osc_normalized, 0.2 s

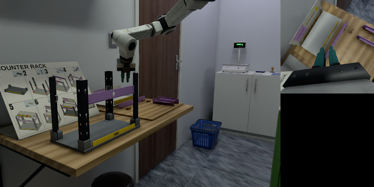R 736 100 166, 43 -31 -85, -59 -80 -1, 16. Base. Camera -191 927 318, 69 -70 -18, -71 -70 0

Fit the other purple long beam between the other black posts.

[0.044, -0.181, -0.120, -0.005, 0.008, -0.349, 0.65, 0.000, 0.000, 0.000]
